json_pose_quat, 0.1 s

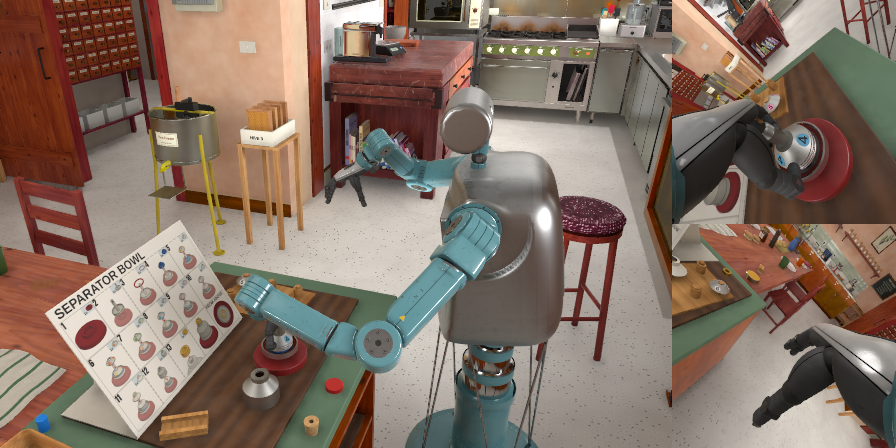R 486 -220 1011, 0 0 -100, 100 0 0, 96, tips 15 -12 123, 21 106 124, 4 106 125. L 512 324 871, 0 0 -100, -24 97 0, 35, tips 15 -13 111, 15 -80 111, 7 -45 62. Base. Camera 54 1303 1697, 26 -86 -44, -96 -29 -1
{"right": {"position": [0.486, -0.220, 1.011], "rotation": [0.000, 0.707, 0.707, 0.000], "gripper": 0.096, "thumb": [0.015, -0.012, 0.123], "index": [0.021, 0.106, 0.124], "middle": [0.004, 0.106, 0.125]}, "left": {"position": [0.512, 0.324, 0.871], "rotation": [0.000, -0.119, 0.993, -0.002], "gripper": 0.035, "thumb": [0.015, -0.013, 0.111], "index": [0.015, -0.080, 0.111], "middle": [0.007, -0.045, 0.062]}, "base": [0.000, 0.000, 0.000]}

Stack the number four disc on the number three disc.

{"left": {"position": [0.513, 0.324, 0.871], "rotation": [0.000, -0.121, 0.993, -0.002], "gripper": 0.032, "thumb": [0.016, -0.012, 0.112], "index": [0.015, -0.080, 0.112]}}
